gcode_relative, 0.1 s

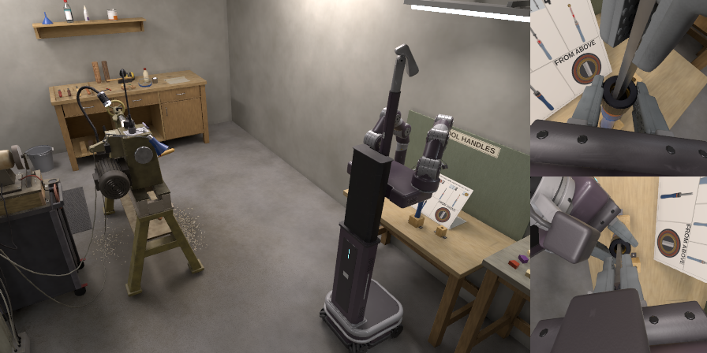R 439 69 368, -2 13 -99, 99 12 0, 10. L 440 66 274, 54 -62 -57, -76 -65 -1, 38. Base. Camera -1439 -1228 1524, 42 76 -49, 88 -48 0

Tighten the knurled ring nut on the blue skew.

T1 G91 G1 X-0.8 Y-0.4 Z0.0 A-0.1 B0.1 C11.8 S0.0
T2 G91 G1 X0.0 Y0.0 Z0.0 A0.0 B0.0 C0.0 S0.2
